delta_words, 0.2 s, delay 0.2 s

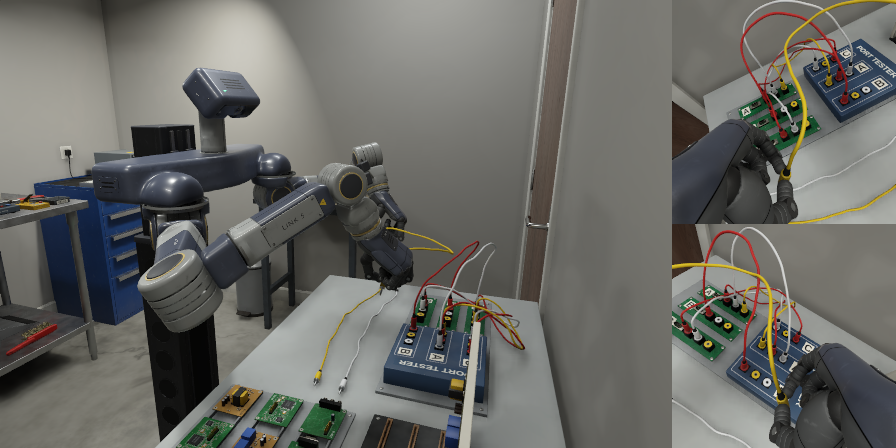R 91 333 793, -15 92 36, 96 22 -17, 1, tips 18 36 107, 19 58 108, 7 45 63, -10 44 56, -20 38 54. L 114 338 1061, -32 93 -20, -90 -23 37, 0, tips 17 -36 107, 18 -58 108, 7 -43 67, -9 -40 59, -20 -38 54. Base. Camera 508, 0 26 97, 100 0 0

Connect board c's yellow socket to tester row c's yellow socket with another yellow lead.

R right 74 up 9 away 12 tipaway 13 ccw 7 tipright 7 close 1t504526480i506474479m500499501r500500499l500500500 L right 14 up 4 near 50 tipnear 16 cw 8 tipleft 1t504475481i506524481m500500500r500500500l501500500
